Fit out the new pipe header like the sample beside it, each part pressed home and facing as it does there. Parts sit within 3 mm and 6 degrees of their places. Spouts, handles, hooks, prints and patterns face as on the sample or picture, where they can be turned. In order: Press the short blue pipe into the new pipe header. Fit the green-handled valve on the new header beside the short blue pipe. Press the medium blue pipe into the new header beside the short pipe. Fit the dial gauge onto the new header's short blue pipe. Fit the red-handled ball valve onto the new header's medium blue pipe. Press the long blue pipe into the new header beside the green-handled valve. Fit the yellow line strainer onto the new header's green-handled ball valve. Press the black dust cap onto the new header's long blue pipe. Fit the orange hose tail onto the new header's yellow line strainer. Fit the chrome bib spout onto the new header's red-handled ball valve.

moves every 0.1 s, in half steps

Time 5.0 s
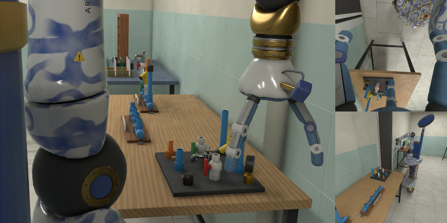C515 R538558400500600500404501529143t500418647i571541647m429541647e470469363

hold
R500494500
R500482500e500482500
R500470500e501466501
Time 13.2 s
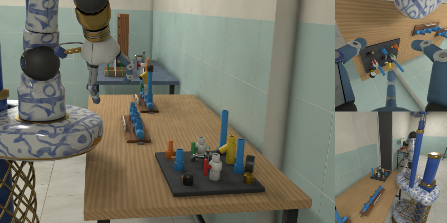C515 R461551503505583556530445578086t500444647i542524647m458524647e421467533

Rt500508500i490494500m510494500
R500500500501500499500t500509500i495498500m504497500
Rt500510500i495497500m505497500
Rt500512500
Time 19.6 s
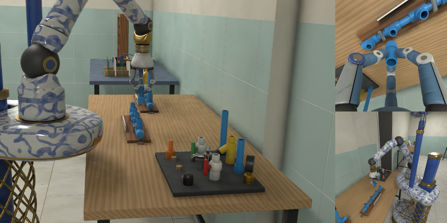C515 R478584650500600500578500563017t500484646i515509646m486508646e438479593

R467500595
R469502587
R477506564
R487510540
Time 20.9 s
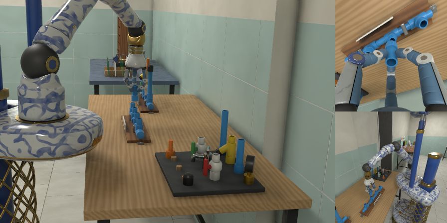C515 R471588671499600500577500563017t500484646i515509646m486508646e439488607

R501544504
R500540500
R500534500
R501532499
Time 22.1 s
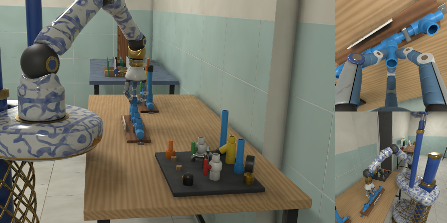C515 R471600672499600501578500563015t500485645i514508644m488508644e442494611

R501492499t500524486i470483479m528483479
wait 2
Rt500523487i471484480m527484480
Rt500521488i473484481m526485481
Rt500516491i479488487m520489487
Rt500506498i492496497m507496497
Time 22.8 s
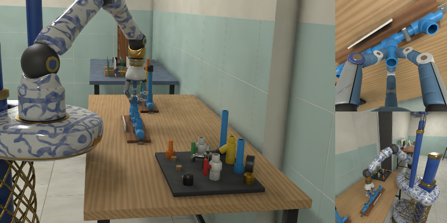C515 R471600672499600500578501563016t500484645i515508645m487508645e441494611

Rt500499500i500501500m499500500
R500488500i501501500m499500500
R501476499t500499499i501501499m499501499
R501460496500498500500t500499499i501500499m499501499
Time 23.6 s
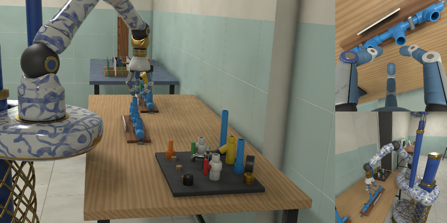C515 R477589663499600501574500567040t500472646i525514646m477513646e442486602

R556498407499484499500i503502501
R556504407499484499500
R555508406499486501500t500499500
R555510406499486501500
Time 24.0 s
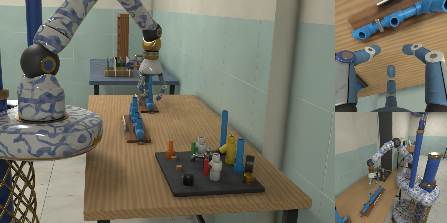C515 R489590643499600500566500575048t500469646i528516647m473516646e446481591

R556510407499486499500
R556508407499484499500
R553508407500484500500
R556510407500486500500
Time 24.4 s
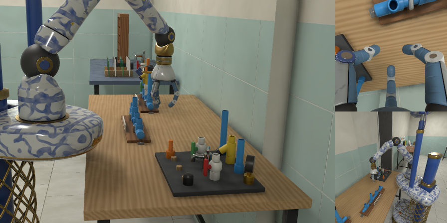C515 R501592622499600500556500583048t500468646i528516647m473516646e451480581

R556510407499486499500
R556510407499486499500
R556508404500486500500e523506464
R556508407500486500500e523510464
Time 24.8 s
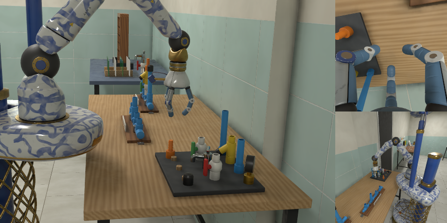C515 R513594601499600500547500588048t500468646i528516647m473516646e456481572

R555510408500484497500
R556512407500484497500
R555512406499486499500
R552514414499486499500
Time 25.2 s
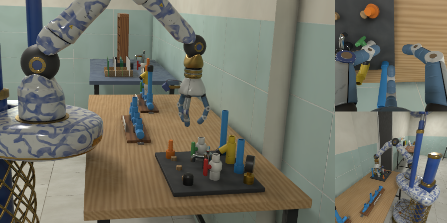C515 R524596580499600500536500593048t500468646i528516647m473516646e462485562

R547514423500488500500
R534516444500492500500
R519516469500494497500
R507510487
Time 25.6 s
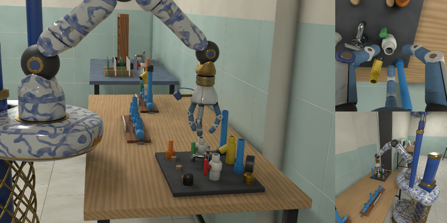C515 R532600568499600500529500596048t500468646i528516647m473516646e467489556

hold
hold
hold
R500516497t500505500i495497500m504497500
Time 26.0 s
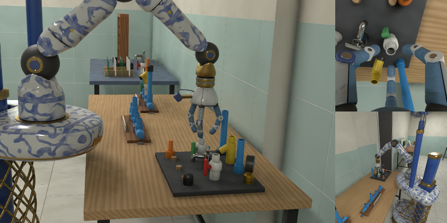C515 R532601567500600500529500596048t500468646i528516647m473516646e468489556

R500532497t500511500i490494500m509495500
R499536499t500511500i489493500m510494500
R499530499t500511500i490494499m510494500
R499516499t500508497i489493495m511494496
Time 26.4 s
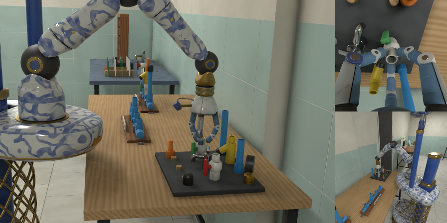C515 R532608567500600500529500596022t500482646i516509647m483510646e470493556

Rt500501500i498499500m501499500
Rt500503499i496498498m504498498
R499498501t500513495i485492492m515492492
R500486500t500522488i474485481m526485482
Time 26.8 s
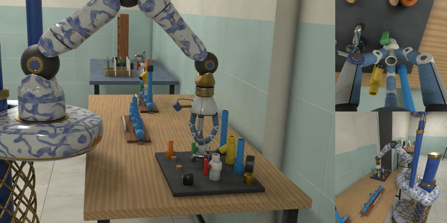C515 R532608567500600500529500596017t500484646i514508646m486508645e471493556

R499472501t500523486i471483478m528484479
R489460514500504500500t500521488i473484481m526485482
R477454533499508501500t500519489i476486483m524486483
R460456559499510501500t500518490i476486484m523486484
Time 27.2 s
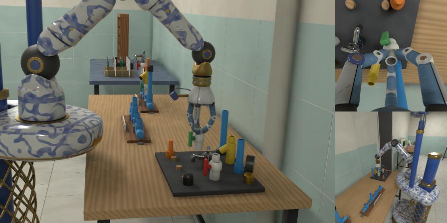C515 R528599572500600499533501594016t500485645i513508645m486508645e466488557

R448462577500512500500i477486484m523486485
R441468585500512500500m522486485
R438472588501514501500t500517491i478487485
R438476588500514503500m522487486
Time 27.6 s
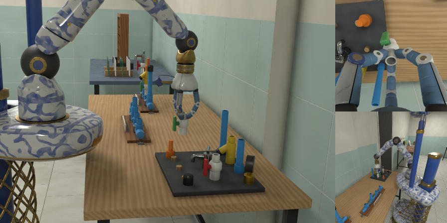C515 R516592591500600500542500591016t500484645i513508645m486508645e457481566

R439476586499514501500
R440476589500514500500
R438478588501512501500
R439478586501512501500
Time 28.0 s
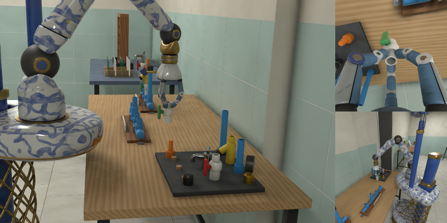C515 R503588610500600500551500586016t500484645i513508645m486508645e449477573

R438478588500514503500i479487486m521487486
R439478586500514503500
R441478587500514500500
R439478586500514500500
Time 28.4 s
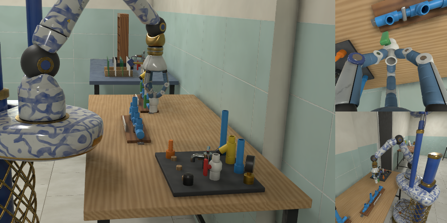C515 R490583630500600499560500580016t500484645i514508645m486508645e443475581

R439480586501512501500
R444486582501512501500
R448490575500512500500
R461496555500508500500
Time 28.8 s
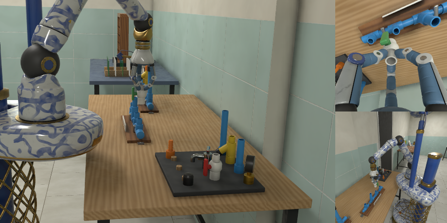C515 R478580647500600499567501574016t500484645i514508645m486508645e439476588

R475502534501504501500
R490502516501502501500
hold
R500500500
hold
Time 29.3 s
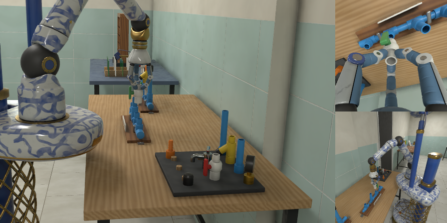C515 R476580650500600500568500573016t500484645i514508645m486508645e438477591

R499502499
R496514499501500499500
R494528497501498499500
R496542499501496499500
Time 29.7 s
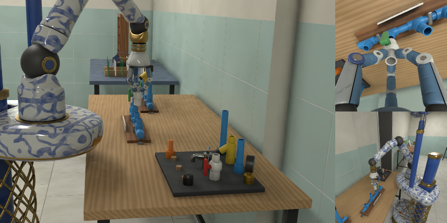C515 R475584650500600500568500574016t500484645i514508645m486508645e439478591

R497548500
R499544499
R499536499
R499532499
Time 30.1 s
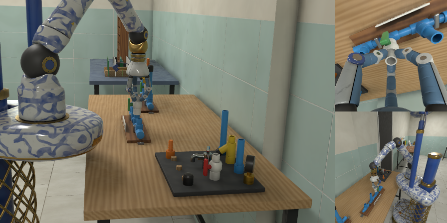C515 R475592650501600500567499574016t500484645i514508645m486508645e441481594

R500532500
R500530500m520487487
R499534499500500500500i478488486m522488486
R500534497t500519490i476487485m523487485
